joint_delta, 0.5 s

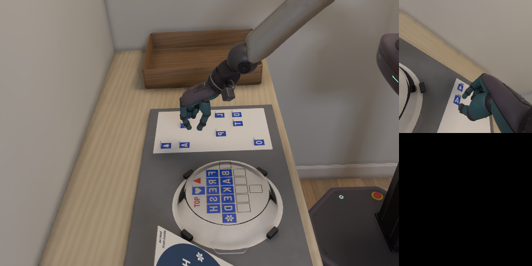R joints -29 55 -23 87 20 3 8, 681 117 98, 7 -1 -100, 99 -11 7, 5, tips 15 33 125, 15 61 126, 6 44 73, -10 40 66, -21 39 60. Torso joints 756. Base. Camera 636 947 750, 3 -77 -63, -100 0 -4

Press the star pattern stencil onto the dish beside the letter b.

R725559647410422480405499t500500500i500501499m500500500r500500499l500500500 B500500500
